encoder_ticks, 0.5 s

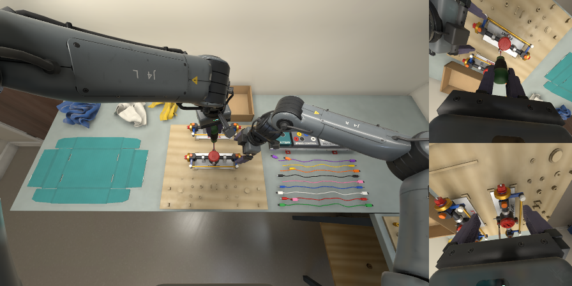R joints 82 40 -96 103 -63 1 62, 466 -103 135, 0 34 -94, -100 1 0, 94. L joints 133 -5 -139 95 -34 38 -152, 489 2 270, 0 0 -100, -30 95 0, 28. Torso joints 674. Base. Head 0 66. Camera 220 0 764, 41 0 -91, 0 -100 0
2983,2500,954,3222,1335,2061,2759,94,3557,1993,465,3134,1665,2477,322,28,674,0,0,2048,2046,2799

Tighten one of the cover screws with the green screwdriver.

2984,2500,954,3222,1335,2061,2759,94,3567,1999,475,3138,1653,2480,349,0,674,0,0,2048,2046,2799
